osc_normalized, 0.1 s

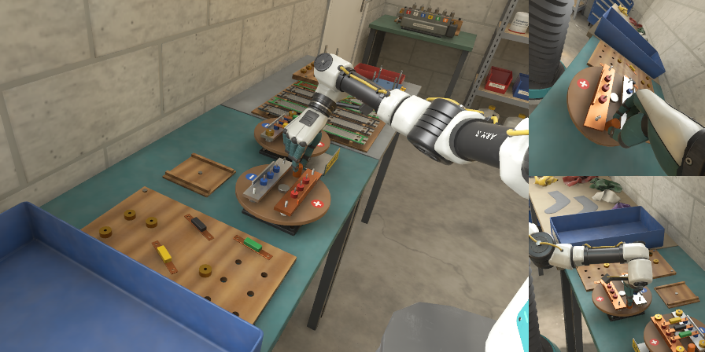R 360 -595 80, 4 3 -100, 39 92 4, 6, tips 15 32 124, 15 62 125, 7 45 63, -10 43 56, -22 42 51. Base. Camera 252 235 598, 19 -81 -56, -95 -30 12

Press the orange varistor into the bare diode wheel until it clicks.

[0.000, 0.000, 0.000, 0.000, 0.000, 0.000, 1.00, -0.001, -0.050, 0.007, -0.006, 0.051, 0.013, 0.000, 0.000, 0.000, 0.000, 0.000, 0.000, 0.000, 0.000, 0.000, 0.000, 0.000, 0.000]
